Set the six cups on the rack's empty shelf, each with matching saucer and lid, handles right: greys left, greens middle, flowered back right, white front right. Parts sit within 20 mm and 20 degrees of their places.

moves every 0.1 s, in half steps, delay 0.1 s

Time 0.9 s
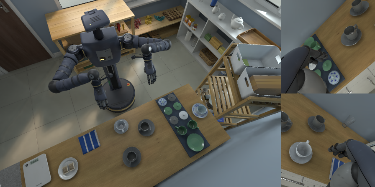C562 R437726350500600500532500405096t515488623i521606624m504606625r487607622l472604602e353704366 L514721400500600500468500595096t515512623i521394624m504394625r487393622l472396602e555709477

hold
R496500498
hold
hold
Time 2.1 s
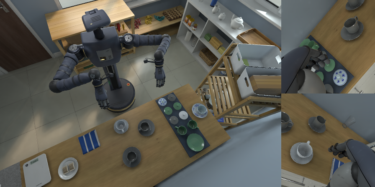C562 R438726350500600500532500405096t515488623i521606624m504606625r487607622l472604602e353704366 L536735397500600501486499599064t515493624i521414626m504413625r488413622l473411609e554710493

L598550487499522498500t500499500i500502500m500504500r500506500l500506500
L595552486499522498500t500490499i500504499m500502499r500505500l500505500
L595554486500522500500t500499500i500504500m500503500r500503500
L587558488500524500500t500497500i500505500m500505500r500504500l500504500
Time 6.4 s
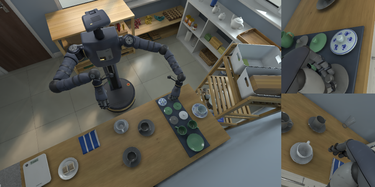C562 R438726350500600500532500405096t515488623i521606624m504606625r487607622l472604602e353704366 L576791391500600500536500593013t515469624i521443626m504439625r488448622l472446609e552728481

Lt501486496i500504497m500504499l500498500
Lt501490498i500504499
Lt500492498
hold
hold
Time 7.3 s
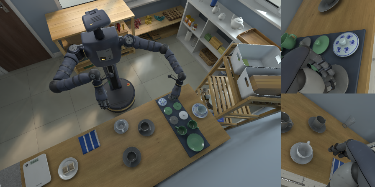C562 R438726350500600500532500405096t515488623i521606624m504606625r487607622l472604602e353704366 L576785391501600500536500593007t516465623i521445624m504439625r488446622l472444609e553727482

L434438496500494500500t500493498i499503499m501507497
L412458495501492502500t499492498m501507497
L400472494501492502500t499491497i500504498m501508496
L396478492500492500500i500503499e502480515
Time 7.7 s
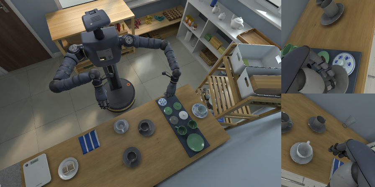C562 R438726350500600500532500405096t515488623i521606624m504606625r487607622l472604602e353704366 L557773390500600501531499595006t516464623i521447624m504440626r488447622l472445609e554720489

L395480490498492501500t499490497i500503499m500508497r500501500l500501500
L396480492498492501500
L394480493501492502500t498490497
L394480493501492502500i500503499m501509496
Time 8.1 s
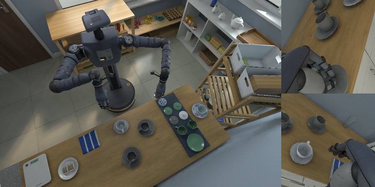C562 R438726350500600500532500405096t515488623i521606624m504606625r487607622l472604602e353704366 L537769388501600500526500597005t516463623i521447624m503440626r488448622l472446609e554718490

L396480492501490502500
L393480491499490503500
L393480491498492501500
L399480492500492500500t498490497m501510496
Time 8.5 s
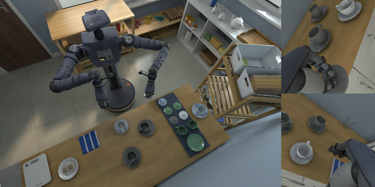C562 R438726350500600500532500405096t515488623i521606624m504606625r487607622l472604602e353704366 L513765386500600500519500598004t516463623i521448624m504440626r488448622l472446609e554722483

L419482494
L443486495500496500500
L471492499m500511495r500501500l500501500
L491498501501498502500
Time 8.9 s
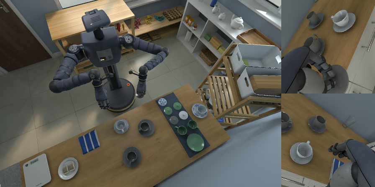C562 R438726350500600500532500405096t515488623i521606624m504606625r487607622l472604602e353704366 L497761385500600500515500599004t516464624i521449624m504440626r488448622l472446609e552727471

hold
L500500500500500500500
L500500500
B500500499
Lt497490496i500501500m501511494 B500500489
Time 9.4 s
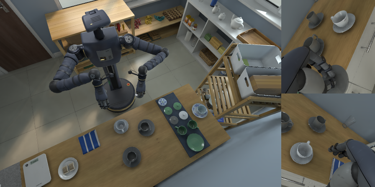C562 R438726350500600500532500405096t515488623i521606624m504606625r487607622l472604602e353704366 L497761385500600500514500599004t516463624i521449623m503440626r488449622l472447609e552727470

B500500471
R497500499 B500500455
R492500498 L493498497 B500500449
B500500454
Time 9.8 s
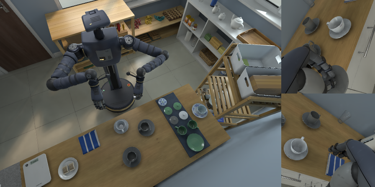C562 R428726349500600500525500403096t515488623i521606624m504606625r487607622l472604602e345704371 L490762379500600500522500598004t516464624i521449624m503441625r488449622l472447609e550727460

B500500468
Lt496490497i499500500
R508500502 L508500502
R507500500
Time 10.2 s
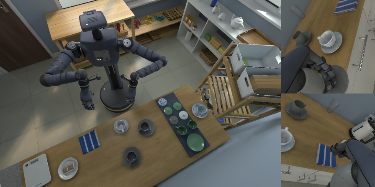C562 R413726348500600500515500401096t515488623i521606624m504606625r487607622l472604602e333705378 L478761372500600500532500595004t516464624i521449624m503441625r488449622l472447609e547727446

L501500502
hold
hold
hold
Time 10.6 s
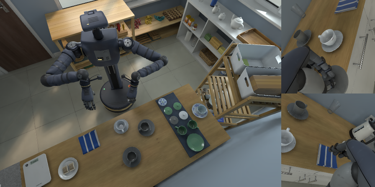C562 R414726348500600500515500401096t515488623i521606624m504606625r487607622l472604602e334705378 L479761372500600500531500595004t515464624i520449624m503441625r488449622l472447609e548727447

hold
L514500482500492500500
L530502458500484500500
L543502433500478500500
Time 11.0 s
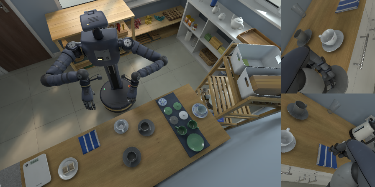C562 R415726348500600500515500401096t515488623i521606624m504606625r487607622l472604602e334705378 L480762371500600500529500596004t515464624i520449624m503441625r488449622l472447609e547727446

L556502416500472500500
L564504409500470500500
L562504407499472498500
L560504407497474499500
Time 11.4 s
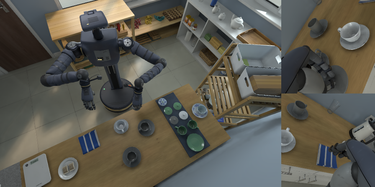C562 R415726348500600500515500401096t515488623i521606624m504606625r487607622l472604602e334704378 L492762353500600501510499600004t515464624i520449624m503441625r488449622l472447609e544729440

L560502407497476499500t496489496i501499500
L557502406499480498500e469492446
L554504405499486498500
L549504408497490499500t496490497i499503499
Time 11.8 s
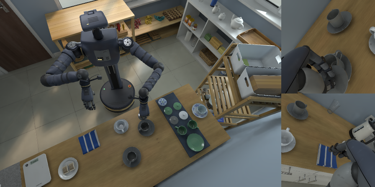C562 R414726348500600500515500401096t515488623i521606624m504606625r487607622l472604602e334705378 L505764333500600501492499600005t515464624i521448624m503441625r488449622l472447609e538729428

L543504414497492499500
L533500432499494498500
L521500454
L510500478t498488496
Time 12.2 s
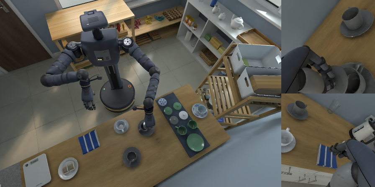C562 R415726348500600500515500401096t515488623i521606624m504606625r487607622l472604602e334705378 L515765314499600501485499599004t513465624i520451623m503441625r488449622l472447609e528727416

L503498493
hold
hold
L490506506
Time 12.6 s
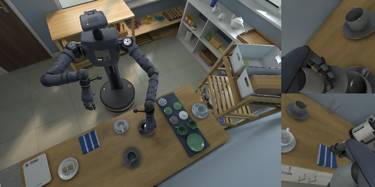C562 R415726348500600500515500401096t515488623i521606624m504606625r487607622l472604602e334705378 L516765311500600500485500599004t513465624i520451623m503441625r488449622l472447609e526727414

L480514513t499488496i501499500
L471522518498500501500
L467528518t499489496i500501500m501510495
L476532515
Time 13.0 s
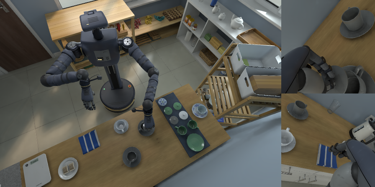C562 R414726348500600500515500401096t515488623i521606624m504606625r487607622l472604602e334705378 L513768314500600500485500599004t514465624i521450623m503441625r488449622l472447609e527729416

L488530507
L495522503
L498514501
hold
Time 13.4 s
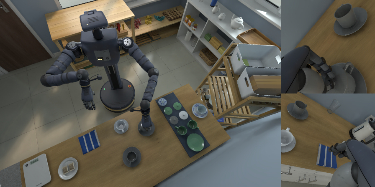C562 R414726348500600500515500401096t515488623i521606624m504606625r487607622l472604602e334705378 L509774315500600499485501599003t514465624i520451623m503441625r488449622l472447609e527732417

L500508500
hold
hold
L500500500500500500500
hold
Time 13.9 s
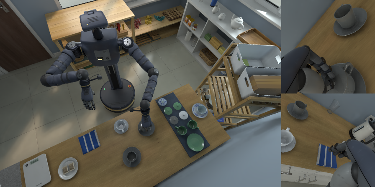C562 R414726348500600500515500401096t515488623i521606624m504606625r487607622l472604602e334705378 L509774315500600499485501599003t514464624i520451623m503441625r488449622l472447609e527733417

L502502499
hold
hold
hold
L500500500
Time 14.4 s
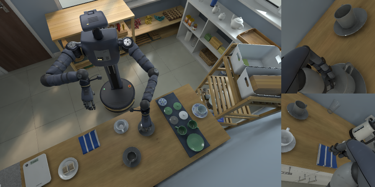C562 R414726348500600500515500401096t515488623i521606624m504606625r487607622l472604602e334705378 L509774315500600499485501599003t514464624i520451623m503441625r488449622l472447609e527732417

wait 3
Lt499491498m501509497
Lt500496499m501504499
Lt500501500i500499500m500499500
Lt500502499i500498500m500498499r500498500l500498500
Lt500503499i500496500m500497499r500496500l500496500
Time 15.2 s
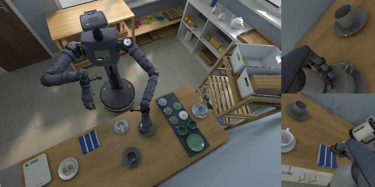C562 R414726348500600500515500401096t515488623i521606624m504606625r487607622l472604602e334705378 L509773315500600499485501599006t514466624i520451623m503439626r488449622l472447609e527732417

Lt500504500i500495501m500496500r500495500l500495500
Lt500510501i500485502m500491501r500483500l500484500
Lt500517501i500476502m500484500r500479500l500477500
Lt501523501i501471502m501478500r500475500l499476501
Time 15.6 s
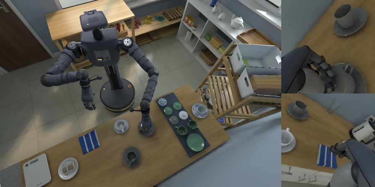C562 R414726348500600500515500401096t515488623i521606624m504606625r487607622l472604602e334705378 L509774315500600499485501599016t514471624i520444624m503434625r488442622l472440610e527733417

Lt501526500i501470501m501474500r500474500l500477498
Lt501521500i500475500m501476500r500478501l500480495
Lt500516499i500485500r500481499l502487495
Lt500509499i500493499r500488499l501492497
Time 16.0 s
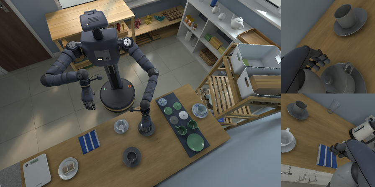C562 R414726348500600500515500401096t515488623i521606624m504606625r487607622l472604602e334705378 L509774315500600499485501599085t515502625i521403626m504401626r488406623l472406607e527732417

Li500497500r500494499
Ll500497499
Li500498500l500498499
hold
hold
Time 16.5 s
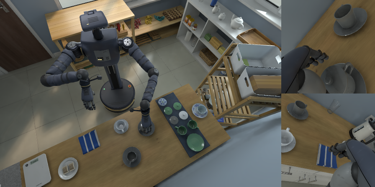C562 R414726348500600500515500401096t515488623i521606624m504606625r487607622l472604602e334705378 L509774315500600499485501599096t515509624i521398625m504398625r487398622l472399604e527732417

hold
L501496502
L501490502501500497500
L501484502499498491500
L498482504499498484500
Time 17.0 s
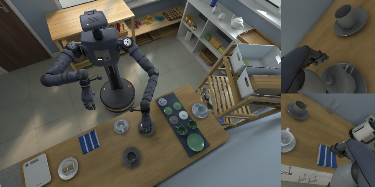C562 R415726348500600500515500401096t515488623i521606624m504606625r487607622l472604602e334705378 L509772316501600499485501599095t515508624i521398626m504398625r487398622l472399604e527732417

L497488502499498475500
L497496502497498469500
L497500502497498472500
L497502502498498478500
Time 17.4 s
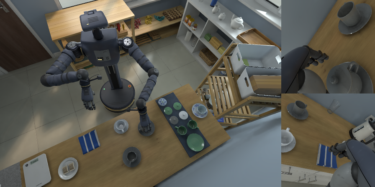C562 R414726348500600500515500401096t515488623i521606624m504606625r487607622l472604602e334705378 L509770316521598497484506598095t515508624i521398626m504398625r487398622l472399604e526731416

L498502501499500487500
hold
hold
L498508501502498492500
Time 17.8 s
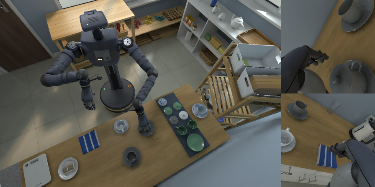C562 R414726348500600500515500401096t515488623i521606624m504606625r487607622l472604602e334705378 L509770316529596497484508598095t515508624i521398626m504398625r487398622l472399604e526731415

L496516500502498485500
L490526499503498479500
L489532497504498472500
L489534497506498468500
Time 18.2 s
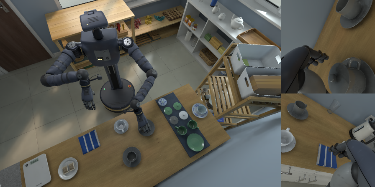C562 R415726348500600500515500401096t515488623i521606624m504606625r487607622l472604602e334705378 L509773316538592498484508598095t515508624i521398626m504398625r487398622l472399604e523732413

L490534499506498468500
L494534499503498475500
L500532500503498482500
L504526502501500490500
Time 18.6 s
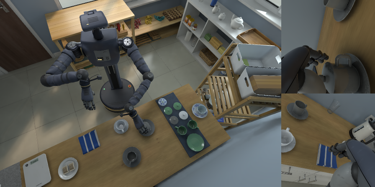C562 R414726348500600500515500401096t515488623i521606624m504606625r487607622l472604602e334705378 L508782316560580503484508598095t515508624i521398626m504398625r487398622l472399604e514736408

L506520501e500500500
L506510501500500500500e502496499
hold
hold
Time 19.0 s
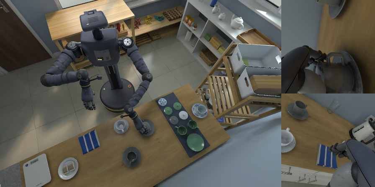C562 R415726348500600500515500401096t515488623i521606624m504606625r487607622l472604602e334704378 L509785316562579503484509598095t515508624i521398626m504398625r487398622l472399604e514736408

Lt500494501i500501500m500504500r500504500l500503502
Lt500493501i500502500m500505500r500505500l500504502
Lt500494500m500505500r500505500
Lt500496500m500505500r500505500l500502501
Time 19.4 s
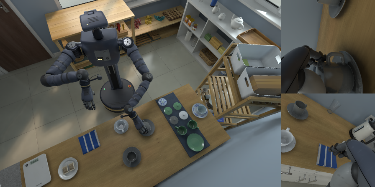C562 R414726348500600500515500401096t515488623i521606624m504606625r487607622l472604602e334705378 L509785316562579503484509598085t515503625i521403627m504402625r488402622l472402606e514736408

Lt500497500m500505500r500505500l500502501
Lt500496500i500496498m500505500r500505500l500502501
Lt500496500i500492498m500505500r500505500l500503501
Lt500496500m500505500r500505500l500504502
